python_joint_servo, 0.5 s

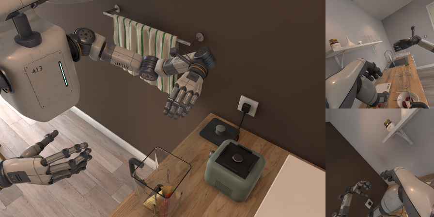R joints 22 28 18 112 -80 71 -140, 431 -146 1362, -7 100 -6, 98 8 20, 96, tips 15 -12 123, 21 106 124, 4 106 125, -13 107 122, -28 104 102. L joints 59 32 -14 66 108 -89 -41, 514 139 1305, -4 -67 -74, -37 70 -61, 41, tips 15 -19 124, 21 -75 125, 4 -75 125, -12 -76 122, -27 -78 109. Torso joints 764. Camera 852 -304 1814, -47 57 -67, 77 64 0
right.servo_j([0.386, 0.480, 0.321, 1.951, -1.397, 1.245, -2.437])
right.gripper.move(0.096)
right.move_thumb(0.015, -0.012, 0.123)
right.move_index(0.021, 0.106, 0.124)
right.move_middle(0.004, 0.106, 0.125)
right.move_ring(-0.013, 0.107, 0.122)
right.move_little(-0.028, 0.104, 0.102)
left.servo_j([1.023, 0.565, -0.239, 1.156, 1.883, -1.559, -0.720])
left.gripper.move(0.041)
left.move_thumb(0.015, -0.019, 0.124)
left.move_index(0.021, -0.075, 0.125)
left.move_middle(0.004, -0.075, 0.125)
left.move_ring(-0.012, -0.076, 0.122)
left.move_little(-0.027, -0.078, 0.109)
torso.move(0.764)

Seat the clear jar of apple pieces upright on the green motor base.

left.servo_j([1.207, 0.445, -0.393, 0.845, 1.745, -1.703, -1.143])
left.move_middle(0.004, -0.075, 0.126)
